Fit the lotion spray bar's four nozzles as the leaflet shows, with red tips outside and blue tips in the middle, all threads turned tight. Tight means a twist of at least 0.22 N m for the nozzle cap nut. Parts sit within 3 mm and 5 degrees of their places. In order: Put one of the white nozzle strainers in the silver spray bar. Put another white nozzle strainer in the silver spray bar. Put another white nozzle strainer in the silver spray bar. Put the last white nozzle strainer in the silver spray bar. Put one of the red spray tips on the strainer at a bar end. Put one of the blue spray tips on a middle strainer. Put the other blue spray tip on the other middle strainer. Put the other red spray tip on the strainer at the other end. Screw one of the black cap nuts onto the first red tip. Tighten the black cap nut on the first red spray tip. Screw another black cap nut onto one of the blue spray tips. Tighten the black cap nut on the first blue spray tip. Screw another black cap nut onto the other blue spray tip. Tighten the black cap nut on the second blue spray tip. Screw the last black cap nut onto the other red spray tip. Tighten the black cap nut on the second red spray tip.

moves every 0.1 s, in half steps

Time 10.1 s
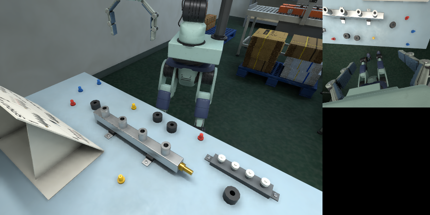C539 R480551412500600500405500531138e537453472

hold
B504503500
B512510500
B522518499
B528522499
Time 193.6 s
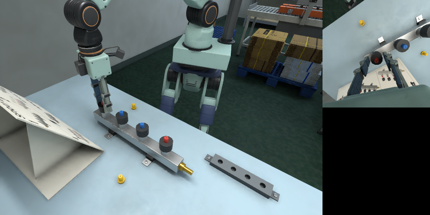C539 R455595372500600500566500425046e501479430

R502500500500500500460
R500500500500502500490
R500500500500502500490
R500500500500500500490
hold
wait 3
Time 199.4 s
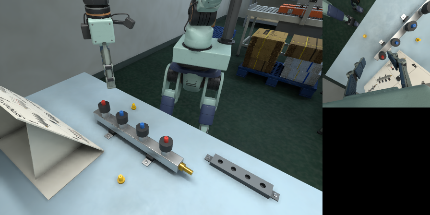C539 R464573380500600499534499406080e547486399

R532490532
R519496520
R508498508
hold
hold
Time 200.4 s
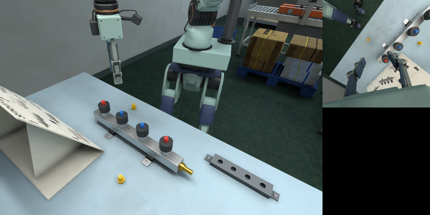C539 R468572384500600500534500406080e552483402

hold
hold
hold
hold
hold
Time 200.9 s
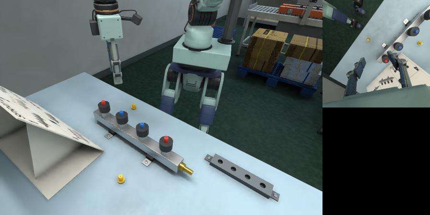C539 R468572384500600500534500406080e552484402

done
